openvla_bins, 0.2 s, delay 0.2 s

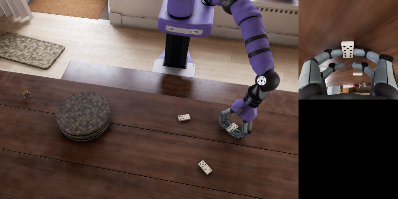R 318 125 966, -34 76 55, 62 63 -47, 22, tips 18 -19 130, 18 18 130, -18 17 129, -18 -17 129. Camera 855, 0 -60 -80

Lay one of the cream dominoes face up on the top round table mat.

126 121 120 128 128 128 12 128 128 128 128 128 128 128 127 128 128 129 128
